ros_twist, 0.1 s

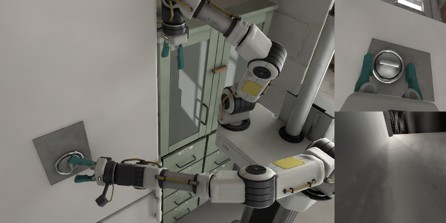R 310 -259 1576, 0 0 -100, 0 -100 0, 72. L 676 -221 1341, 77 -64 0, 0 0 100, 72. Camera 764 368 2010, -44 -63 -64, -83 56 1

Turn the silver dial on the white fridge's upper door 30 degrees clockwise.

right_twist: {linear: {x: 0.000, y: 0.000, z: 0.000}, angular: {x: 0.00, y: 0.00, z: 0.00}}
right_gripper: {position: 0.072}
left_twist: {linear: {x: 0.022, y: -0.027, z: 0.002}, angular: {x: 0.02, y: 0.01, z: 0.06}}
left_gripper: {position: 0.032}
